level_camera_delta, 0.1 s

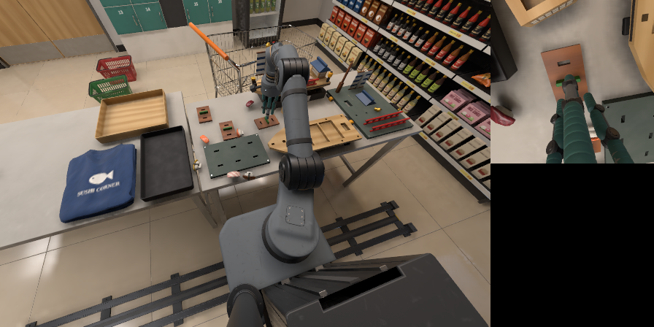R 123 664 732, 0 100 -1, 77 -1 -64, 38. Base. Camera 726, 0 85 53, 100 0 0

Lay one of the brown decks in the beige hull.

R497513504501502500500 B500500500
